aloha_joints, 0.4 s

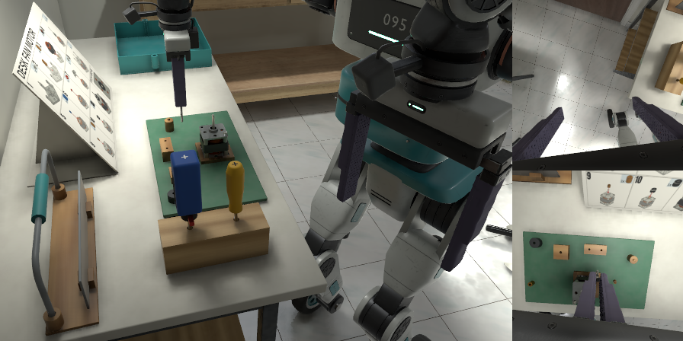R joints 116 73 -109 117 -82 92 -108, 386 -348 149, 1 0 -100, -50 -87 0, 8. L joints 130 39 -116 78 -61 98 -146, 505 270 302, 0 0 -100, 0 -100 0, 128. Torso joints 331. Base. Camera 875 441 652, -54 -59 -61, -75 66 3
[2.270, 0.676, -2.025, 1.359, -1.058, 1.702, -2.548, 1.00, 2.020, 1.281, -1.909, 2.035, -1.425, 1.597, -1.887, 0.06, 0.331, 0.000, 0.000, 0.000]

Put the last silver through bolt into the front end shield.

[2.271, 0.675, -2.025, 1.359, -1.058, 1.702, -2.547, 1.00, 2.081, 1.308, -1.916, 2.180, -1.383, 1.623, -1.686, 0.00, 0.331, 0.000, 0.000, 0.000]
